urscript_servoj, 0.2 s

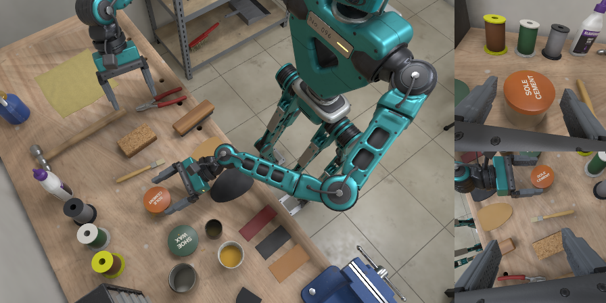R joints 118 28 -118 59 -41 77 -57, 585 -158 268, 7 42 -91, 99 -17 0, 85. L joints 62 20 -84 82 -6 -53 -96, 649 24 65, 92 -16 -35, -17 -98 0, 88. Torso joints 231. Camera 680 352 925, -26 -35 -90, -81 59 1
servoj([2.0634, 0.4901, -2.0655, 1.0327, -0.7152, 1.3517, -0.9964]) # right
rq_move(25) # right
servoj([1.0810, 0.3426, -1.4692, 1.4381, -0.1015, -0.9229, -1.6824]) # left
rq_move(15) # left
set_torso([0.231])

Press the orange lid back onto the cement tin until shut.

servoj([1.1120, 0.4164, -1.4737, 1.6268, -0.0541, -1.0405, -1.7037]) # left
